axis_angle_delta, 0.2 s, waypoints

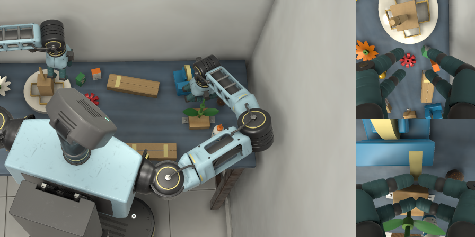R 481 -244 830, 0 0 -100, 46 -89 0, 4, tips 19 -10 109, 19 11 109, -19 7 107, -19 -7 107. L 380 200 951, 0 0 -100, 99 13 0, 31, tips 19 24 131, 19 -23 131, -19 -24 131, -19 23 131. Base. Camera -336 -277 2667, 36 4 -93, 29 -96 7

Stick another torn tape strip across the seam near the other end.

right position: 0.0 -0.1 0.4; rotation: 0.05 0.94 -0.33 0.1; gripper: 0.0; thumb: 0.0 0.3 -0.2; index: 0.0 -0.3 -0.2; middle: 0.0 0.0 -0.1; ring: 0.0 0.0 -0.1
left position: 0.0 0.0 0.0; thumb: 0.0 0.0 0.0; index: 0.0 0.0 0.0; middle: 0.0 0.0 0.0; ring: 0.0 0.0 0.0
base: 0.0 0.0 0.0
